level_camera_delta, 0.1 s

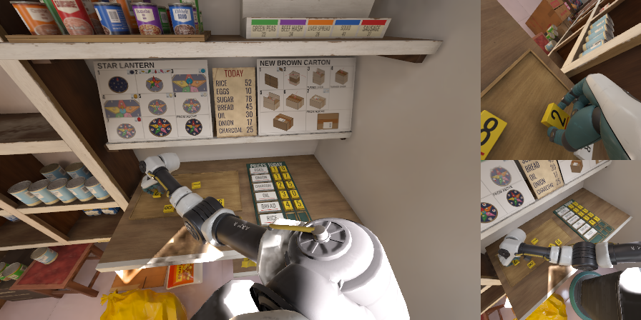R -396 611 482, -5 98 17, -99 -2 -15, 17, tips 15 24 124, 15 68 126, 7 44 67, -10 40 60, -21 40 54. Base. Head -45 40. Camera 660, 0 65 76, 100 0 0

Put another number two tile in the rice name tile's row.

R518491504500517500486t501513497i502488497m500500497r500501497l500501498 B500500500
